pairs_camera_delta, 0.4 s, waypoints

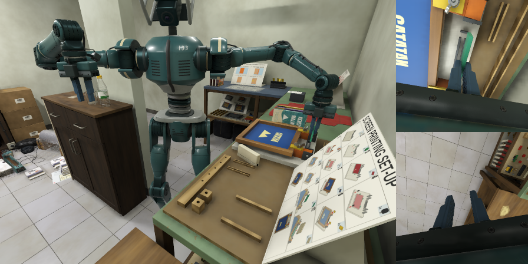R -398 -121 648, 1 91 41, 100 3 -8, 29. L 508 -5 801, 1 91 42, 82 23 -52, 5. Base. Camera 450, -1 -91 -42

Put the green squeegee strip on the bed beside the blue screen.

R: position x=+0 y=+0 z=+0 | L: position x=-12 y=+26 z=+9 rotation rx=+0.0 ry=-0.2 rz=+0.3 grip=-5
